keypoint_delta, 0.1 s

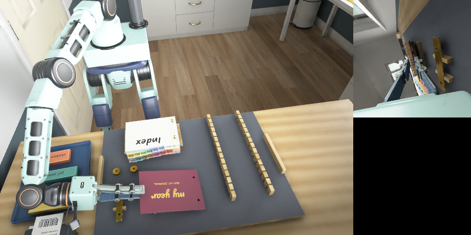R -150 673 342, 96 25 13, -25 97 -3, 17. Base. Camera 745, -3 72 69, 100 5 0

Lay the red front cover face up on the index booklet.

R500501501500495500502495500
